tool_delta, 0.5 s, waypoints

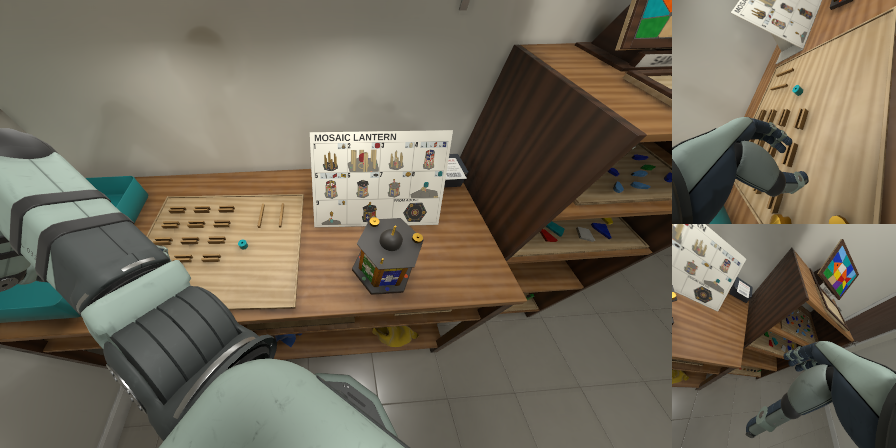R 404 262 83, 1 100 0, 55 -1 84, 81, tips 13 -10 103, 18 89 104, 3 90 105, -11 90 102. L -463 587 298, 0 100 -1, -50 -1 -86, 38, tips 13 -14 104, 20 -65 106, 5 -65 105, -8 -34 56. Base. Head 33 53. Camera 685, 0 80 60, 100 0 0

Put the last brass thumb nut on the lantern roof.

R500500500 L471566556499500468501t500500500i500500500m500500500r500500500 B500500500
